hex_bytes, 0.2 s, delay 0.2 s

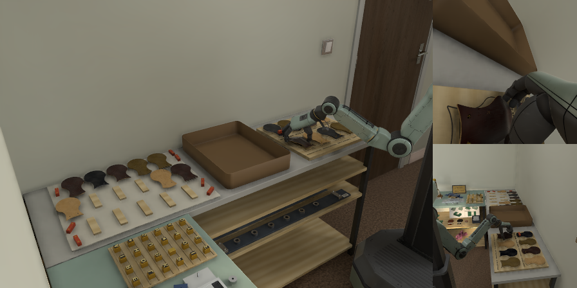R 389 839 1685, 5 92 39, -98 -4 21, 86, tips 19 2 149, 30 108 150, 8 107 150, -13 49 78. Base. Camera 879, -1 45 89, 100 2 0

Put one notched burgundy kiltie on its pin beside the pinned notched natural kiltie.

7B58057418008008002B17FF7F97FF8028097FF8007FD800800801814800800800
